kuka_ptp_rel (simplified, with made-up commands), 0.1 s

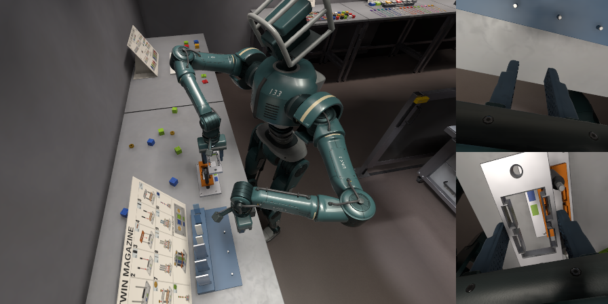R joints 109 11 -114 107 -76 66 19, 369 6 184, 0 0 -100, 94 -34 0, 58. L joints 72 65 -79 110 81 -88 -155, 420 303 147, 0 0 -100, -34 -94 0, 32. Torso joints 499. Base. Camera 626 581 919, -33 -58 -74, -86 51 -1

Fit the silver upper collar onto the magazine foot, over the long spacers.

R: PTP_REL {A1 -0.04, A2 0.57, A3 -0.17, A4 0.05, A5 -0.10, A6 0.02, A7 -0.51}
R: GRIP(48.6)
